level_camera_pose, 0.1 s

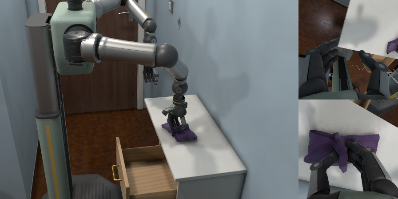R 165 963 1403, 0 100 -1, -63 0 78, 14, tips 0 -29 144, 23 1 145, 0 3 146, -23 0 145. L 42 864 1736, 9 98 -19, 44 -21 -88, 52, tips 0 36 145, 23 -34 146, 0 -34 147, -23 -34 147. Base. Camera 1805, 1 50 87, 100 -3 0
R541741601500600499437500578014t500500500i500500500m500500500r500500500 L511716684509598481544479412052t500500500i500500500m500500500r500500500 B500500500

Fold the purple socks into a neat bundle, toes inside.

R541741601499600500437499578000t500508498i500497498m500496498r500497499 L511716684509598481544479412053t500501500m500500499
